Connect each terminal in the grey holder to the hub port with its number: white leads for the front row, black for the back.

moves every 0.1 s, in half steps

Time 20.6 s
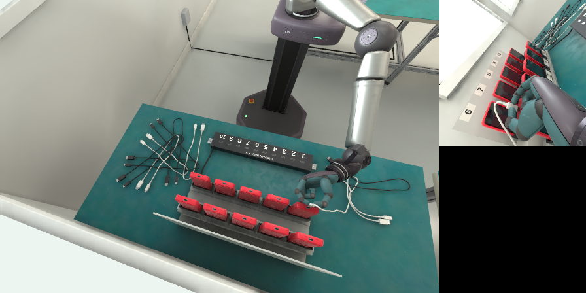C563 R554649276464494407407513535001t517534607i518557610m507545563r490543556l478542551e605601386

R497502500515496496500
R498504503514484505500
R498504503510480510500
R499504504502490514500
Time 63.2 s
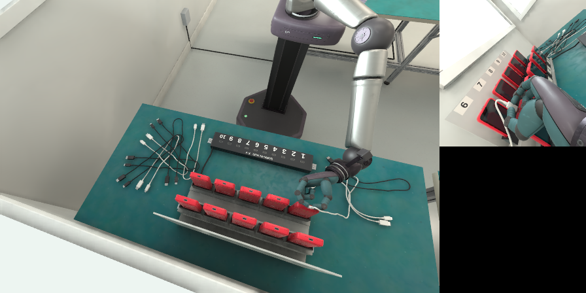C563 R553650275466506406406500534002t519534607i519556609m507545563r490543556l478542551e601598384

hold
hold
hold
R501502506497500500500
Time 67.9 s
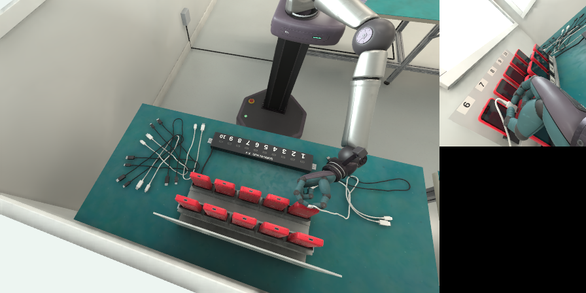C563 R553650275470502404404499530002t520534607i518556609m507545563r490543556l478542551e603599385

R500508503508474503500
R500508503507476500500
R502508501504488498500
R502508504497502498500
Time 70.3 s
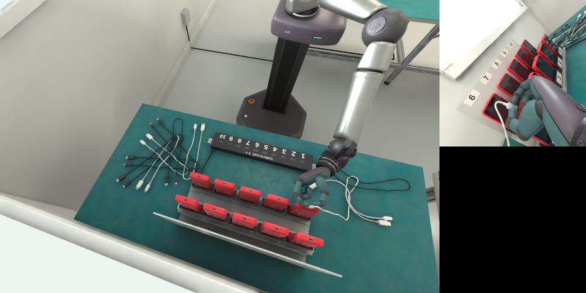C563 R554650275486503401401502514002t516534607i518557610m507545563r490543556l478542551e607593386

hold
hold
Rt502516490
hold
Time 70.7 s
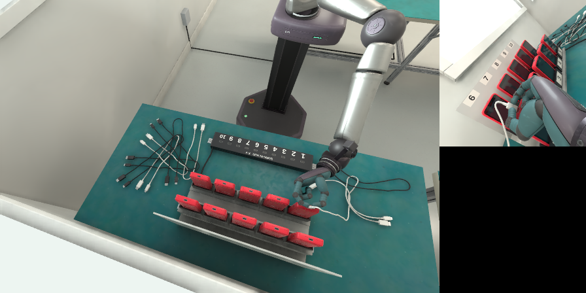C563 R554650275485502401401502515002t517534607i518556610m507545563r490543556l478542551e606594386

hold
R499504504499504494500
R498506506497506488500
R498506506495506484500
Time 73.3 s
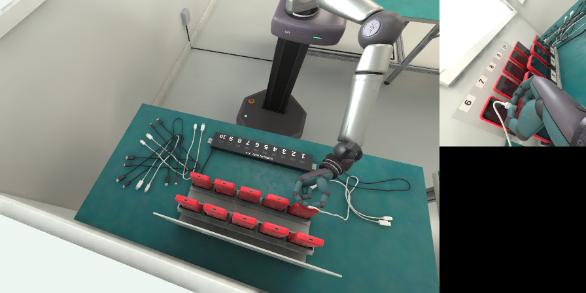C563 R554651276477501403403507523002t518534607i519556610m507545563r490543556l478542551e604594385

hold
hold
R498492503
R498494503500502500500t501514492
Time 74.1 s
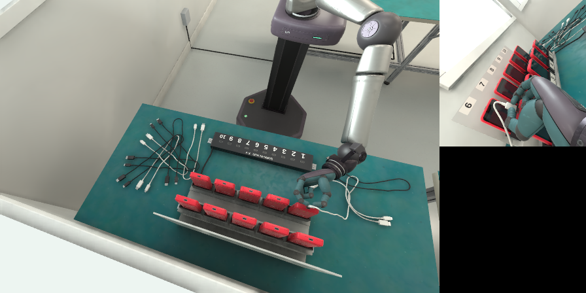C563 R554649276473501404404506527002t518534607i519556610m507545563r490543556l478542551e603595385

hold
hold
hold
hold
R499498502491500496500
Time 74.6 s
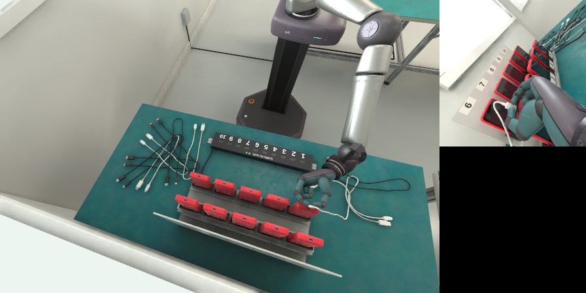C563 R553649276473501404404506527002t518534607i519556610m507545563r490543556l478542551e603595385

R498500503483498493500e507522500
R498500503476498489500
R498502503473498490500
R499502504479500492500
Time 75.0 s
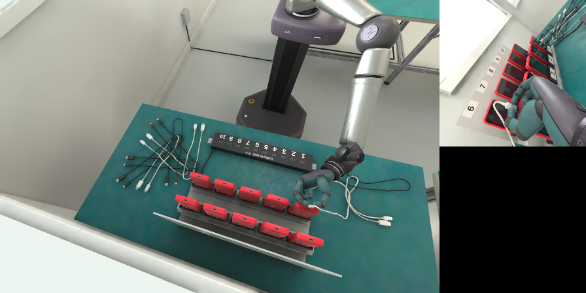C563 R553649276473491404404513525002t518534607i519556610m507545563r490543556l478542551e604597385

hold
R498500503
hold
hold
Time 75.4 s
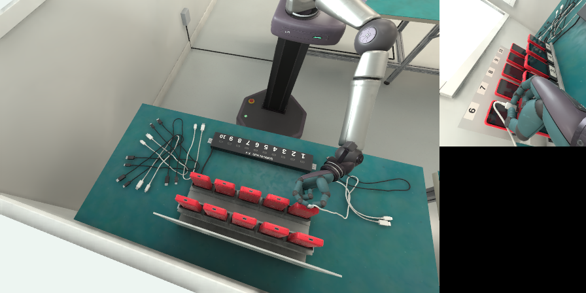C563 R553649276473488405404516525002t518534607i519556610m507545563r490543556l478542551e604599385

hold
hold
R500500503
R500502503
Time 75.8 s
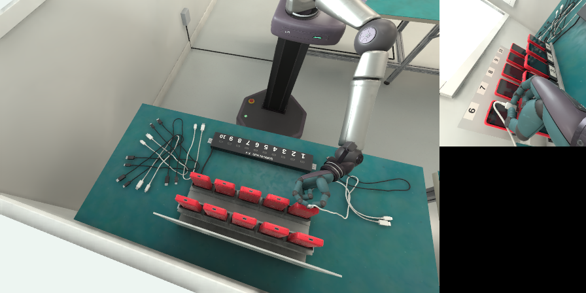C563 R553650276473488405404516525002t518534607i519556610m507545563r490543556l478542551e604599385

hold
R498502503
R498504503
hold
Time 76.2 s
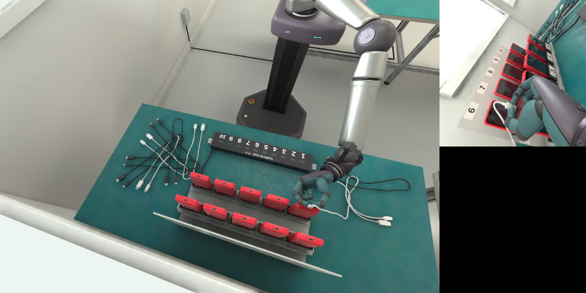C563 R553650276473488405404516525002t518534607i519556610m507545563r490543556l478542551e604600385

hold
hold
hold
hold
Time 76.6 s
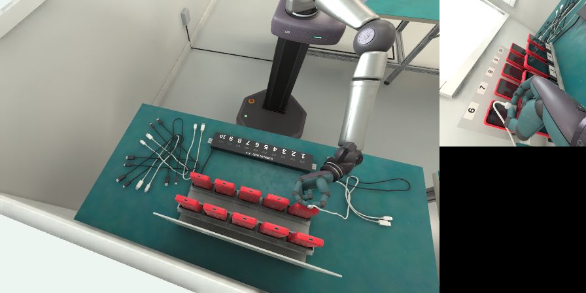C563 R553650276473488405404516525002t518534607i519556610m507545563r490543556l478542551e604600385

R499500502500494500500
R498496503500488500500
R498494503
hold
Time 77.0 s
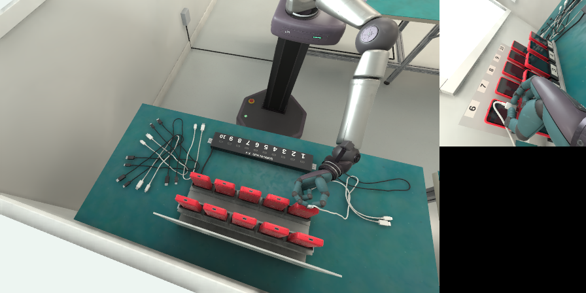C563 R553650276477488403403516521002t518534607i519556610m507545563r490543556l478542551e605599385

R499494504
R499494504
R501496506
R499500504
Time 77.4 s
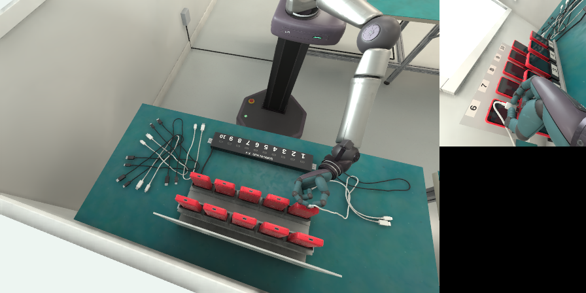C563 R553649276478488403403516520002t518534607i519556610m507545563r490543556l478542551e605598386

R499502504
R498506503
hold
hold
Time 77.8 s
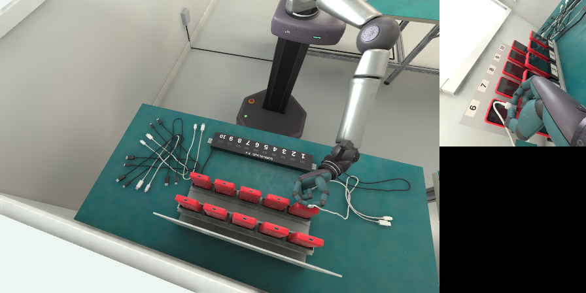C563 R553650276478487403403516520002t518534607i519556610m507545563r490543556l478542551e605599386

hold
R498500503
R498496503
hold
R498494503
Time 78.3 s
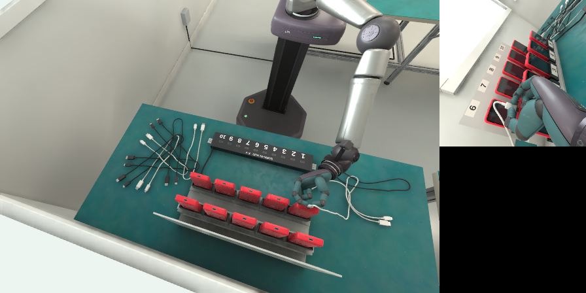C563 R553650276478488403403516520002t518534607i519556610m507545563r490543556l478542551e605598386

R499494502
R498494499
R498496499
R497500500
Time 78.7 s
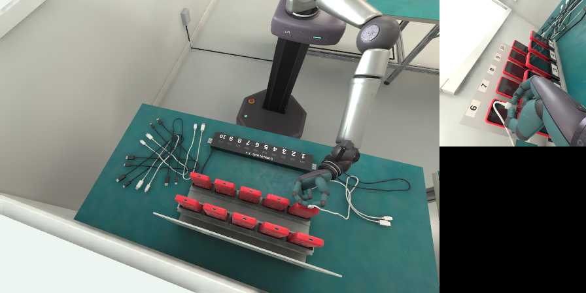C563 R553649276478488403403516520002t518534607i519556610m507545563r490543556l478542551e605598386

R499504502
R499504502
R499504502t502514492i502487491
hold
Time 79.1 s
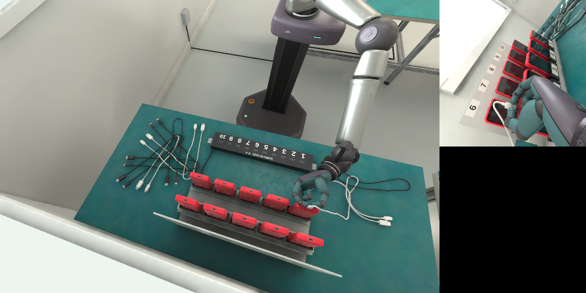C563 R553650275478488403403516520002t519534607i520556610m507545563r490543556l478542551e605599385

hold
hold
R499496504
R499494504
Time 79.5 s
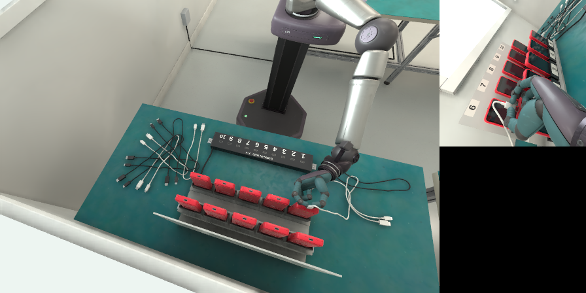C563 R553650275478488403403516520002t519534607i522556610m507545563r490543556l478542551e605599385

R499492504
R499492504500504500500
R499494504501506498500
R501494506504506498500
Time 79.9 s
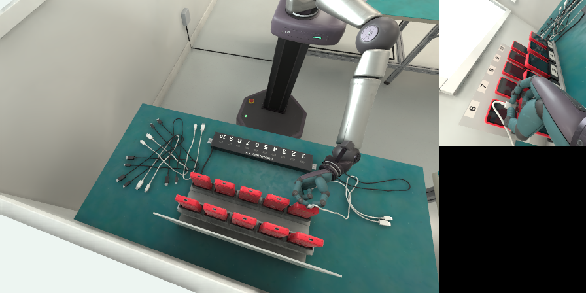C563 R553650276476488404404516522001t519534607i522556610m507545563r490543556l478542551e605598385

R501496506
hold
R500500503
hold
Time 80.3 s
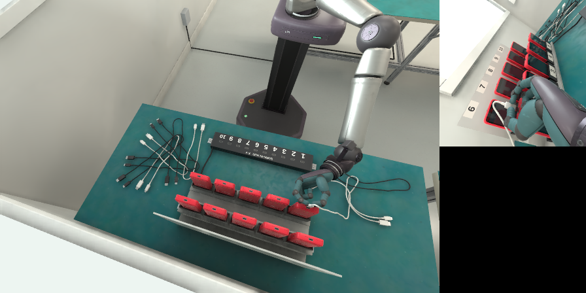C563 R553650276475490404404516523001t519534607i522556610m507545563r490543556l478542551e605597385

hold
hold
Rt502514492i500487491
hold
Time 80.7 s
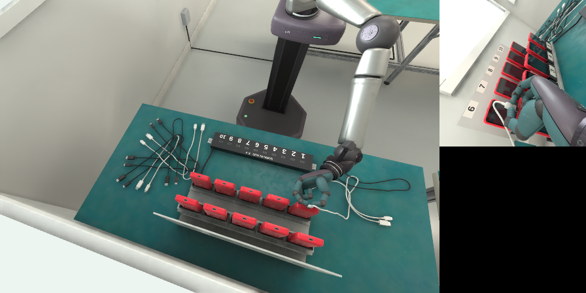C563 R553650276475490404404516523002t519534607i519556609m507545563r490543556l478542551e604598385

hold
Ri503488493
hold
R498482503503496502500
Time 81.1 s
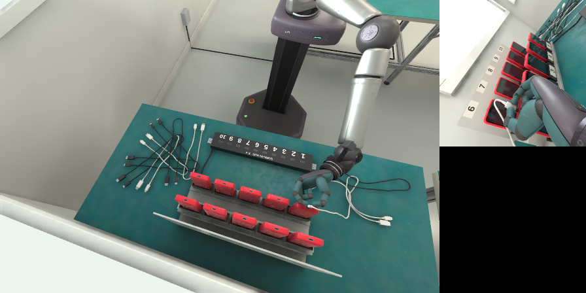C563 R553650276475490404404516523002t520534607i518556610m507545563r490543556l478542551e604598385

R496456505511488506500
R495438506519478511500
R494434508525470516500
R494442511530466520500e535430523
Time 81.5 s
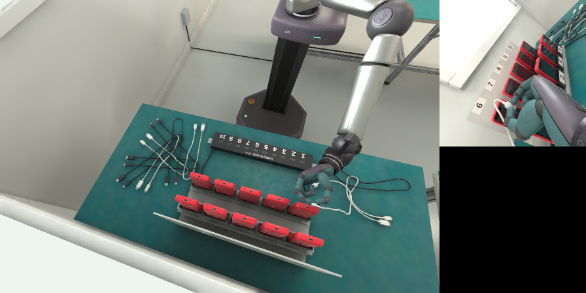C563 R554642276486498401401508513002t520534607i518556610m507545563r490543556l478542551e607589387

R493448512532466521500
R494452515532466524500
R493454517531466525500
R493462520531464525500
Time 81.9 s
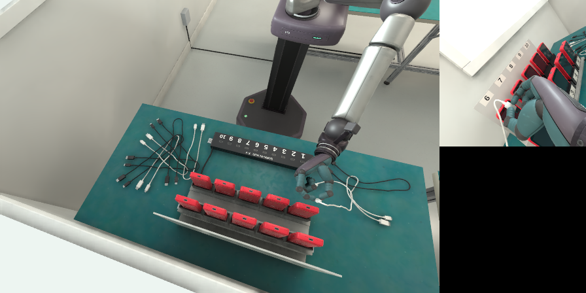C563 R554636278504514401400495495002t520534607i518556610m507545563r490543556l478542551e612579391

R492468524530464527500
R494478528530464527500
R496488529530464530500
R497500530530464530500
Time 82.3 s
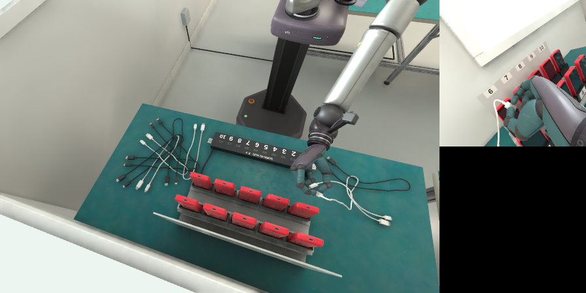C563 R554633281519530407404483476002t520534607i518556610m507545563r490543556l478542551e611571392

R497510530529464531500
R499518532527464530500
R499524532527464530500
R500530530527464530500
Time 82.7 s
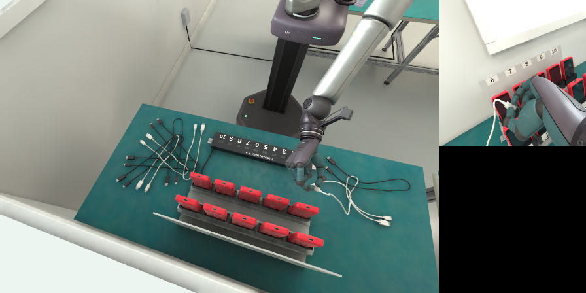C563 R554637286529547417414474456002t520534607i518556610m507545563r490543556l478542551e605564393

R500536530527462530500
R501542528529462529500e464490491
R500546527529462529500e464494491
R501550526529462529500
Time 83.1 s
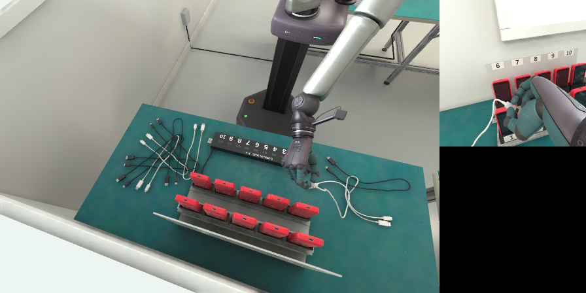C563 R554644290535564431429470436002t520534607i518556610m507545563r490543556l478542551e599562392

R501554526529464529500
R501554523530464527500
R502554521530464527500t500515491
R500556520530464527500
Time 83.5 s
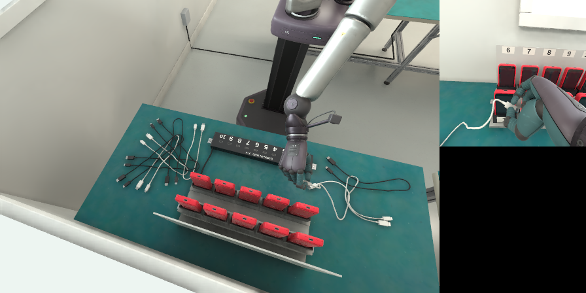C563 R555653294536578449447472420002t520534607i518556610m507545563r490543556l478542551e594562390

R501556518530464527500e472516487
R501556516531464528500e478520486
R502554514531464528500e483524485
R501554513530464530500
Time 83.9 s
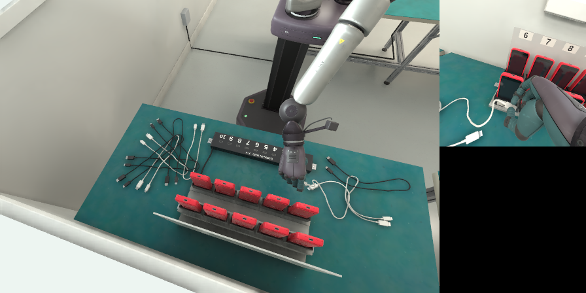C563 R555662297532590469467480408002t519534607i518556610m507545563r490543556l478542551e590564388

R502554511527464530500
R503554510527464530500
R504554508525464531500
R502552507525462531500
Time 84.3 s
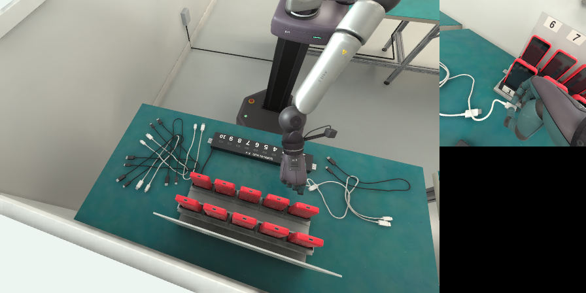C563 R555671298521597488488490401002t519534607i518556610m507545563r490543556l478542551e589569386

R504552505523462532500
R504554505519468529500
R504560505
R502552504507488510500
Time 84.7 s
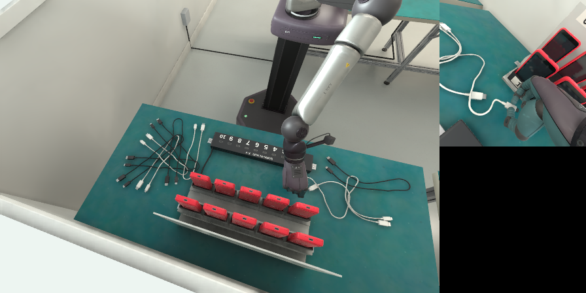C563 R556680299508600499504499400002t519534607i518556610m507545563r490543556l478542551e590576384

R500534503502496504500
hold
hold
hold
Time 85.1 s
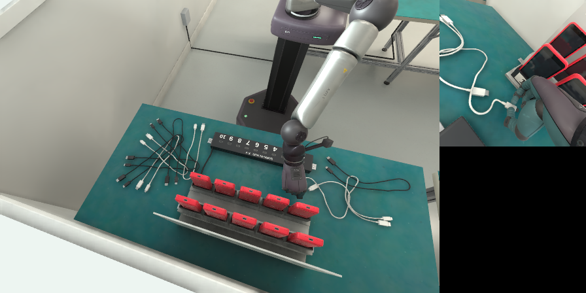C563 R556683299507600500505500400002t519534607i518556610m507545563r490543556l478542551e590579384

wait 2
R498500503
R499510502
R500520503
R500528503
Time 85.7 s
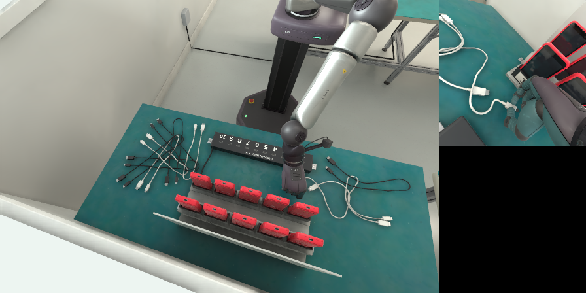C563 R556684299507600500505500400002t519534607i518556610m507545563r490543556l478542551e590580383

R500530503
Rt500514492i503487492
R498512503t500511494i502490494
Rt500504498i501496498
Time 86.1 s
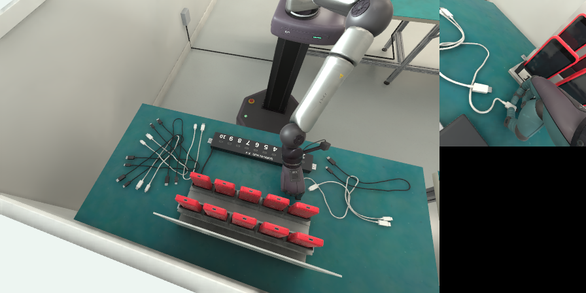C563 R556688299507600500505500400002t519534607i518556610m507545563r490543556l478542551e589583383

Rt500499500i500501500
Rt500496501i499503500
Rt500494501i499506500
Rt499489499i498517498m500499505r500499502l501498502
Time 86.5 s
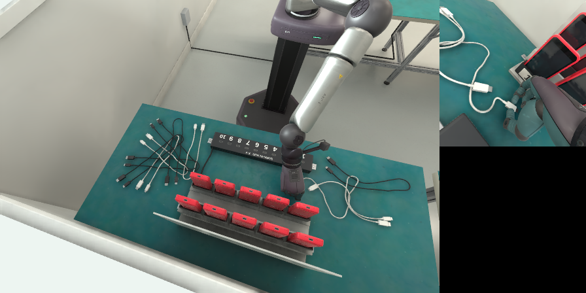C563 R556688300507600500505500400007t519530608i518559610m507545563r490543556l478542551e589583383

Rt498493499i498514498m500498507r500498506l500499503
Rt498496499i499507499m500498507r500499504l500498505
Rm500500506r500499502
Rr500500502
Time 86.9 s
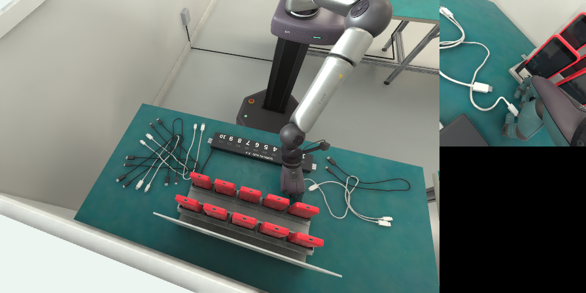C563 R556688300507600500505500400019t517523607i517571608m507543571r490541561l478540556e589583383

R499496502m500500503l501500502
R499484502r500500502
R499466502r500500502l500500502e512484507
R500438503r500500502l500500502
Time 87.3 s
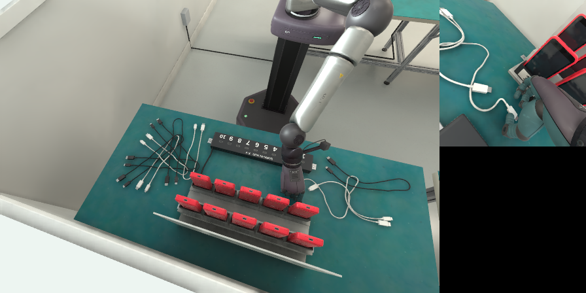C563 R556687299507600500505500400019t517523607i517571608m507543574r490541563l479539558e589582383

R500418503r500500502
R500428503
Rr500499501
R498480503
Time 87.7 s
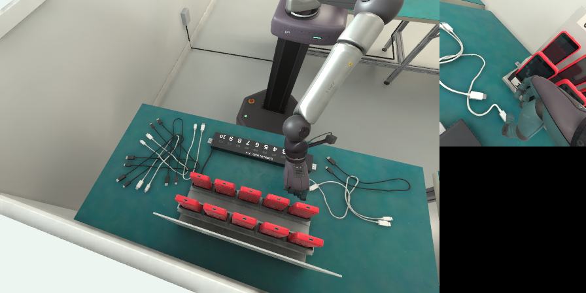C563 R556677300507600500505500400019t517523607i517571608m507543574r490541565l478539559e592576385

hold
hold
hold
R499500504498512503500t501505500i501495500
